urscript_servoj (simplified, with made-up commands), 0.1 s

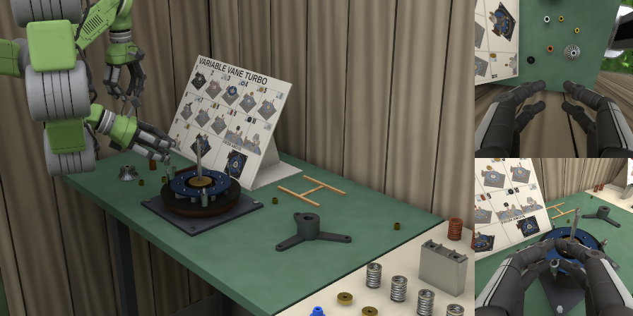R joints -64 -11 31 75 80 117 -41, 429 23 147, 75 -43 -50, -49 -87 0, 0, tips 18 -5 146, 18 8 146, -18 14 146, -18 -14 147. L joints 14 -17 75 55 119 149 112, 478 299 216, 0 0 -100, -99 -12 0, 25, tips 19 21 147, 18 -20 147, -18 -21 147, -18 21 147. Torso joints 833. Base. Camera -370 -1286 773, 56 72 -40, 78 -62 -3
right: servoj([-1.1191, -0.1985, 0.5345, 1.3053, 1.4015, 2.0452, -0.7156])
right: rq_move(255)
right: set_thumb([0.018, -0.005, 0.146])
right: set_index([0.018, 0.008, 0.146])
right: set_middle([-0.018, 0.014, 0.146])
right: set_ring([-0.018, -0.014, 0.147])
left: servoj([0.2463, -0.2923, 1.3135, 0.9552, 2.0811, 2.5977, 1.9506])
left: rq_move(204)
left: set_thumb([0.019, 0.021, 0.147])
left: set_index([0.018, -0.020, 0.147])
left: set_middle([-0.018, -0.021, 0.147])
left: set_ring([-0.018, 0.021, 0.147])
set_torso([0.833])
set_base([0.000, 0.000, 0.0000])

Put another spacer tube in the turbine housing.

right: servoj([-1.1189, -0.1983, 0.5331, 1.3068, 1.4111, 2.0378, -0.7129])
right: rq_move(254)
right: set_thumb([0.018, -0.003, 0.145])
right: set_index([0.018, 0.005, 0.145])
right: set_middle([-0.018, 0.010, 0.145])
right: set_ring([-0.018, -0.009, 0.145])
left: servoj([0.2473, -0.2909, 1.3126, 0.9541, 2.0822, 2.5975, 1.9500])
left: rq_move(205)
set_base([0.000, 0.000, 0.0001])
